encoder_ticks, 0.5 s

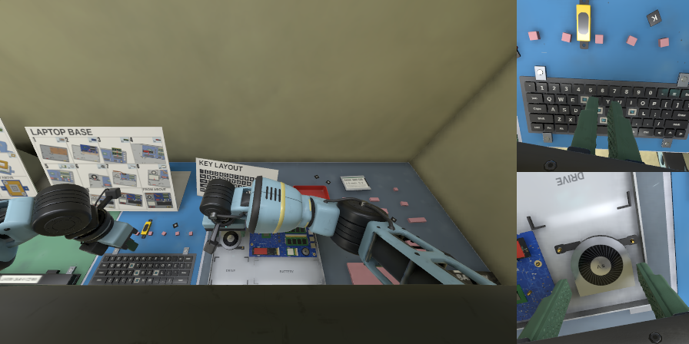R joints 76 -2 -81 88 -127 97 85, 376 90 35, 0 0 -100, 0 100 0, 72. L joints 98 81 -99 134 72 -75 45, 319 352 93, 0 1 -100, -18 -98 -1, 12. Torso joints 441. Base. Head 0 50. Camera 171 0 587, 64 0 -77, 0 -100 0
2916,2030,1127,3054,603,3155,3012,72,3167,2972,917,3571,2863,1191,2557,12,441,0,0,2048,2047,2621

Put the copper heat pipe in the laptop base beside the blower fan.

2925,2034,1137,3072,614,3172,3019,46,3167,2972,917,3571,2863,1191,2557,12,441,0,0,2048,2048,2620
